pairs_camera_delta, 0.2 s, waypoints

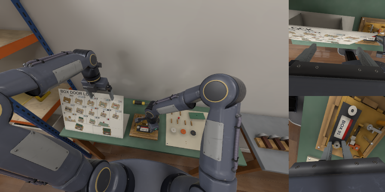R 44 218 719, 0 67 74, -32 -70 64, 25. L -234 4 587, 0 67 74, 99 11 -10, 110. Base. Camera 1590, 0 -67 -74

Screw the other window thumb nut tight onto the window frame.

R: position x=+0 y=+0 z=+0 rotation rx=-0.1 ry=-19.6 rz=-21.8 | L: position x=+0 y=+0 z=+0 rotation rx=+0.1 ry=+0.0 rz=+0.0 | base forward=+0 left=+0 turn_left=+0.0
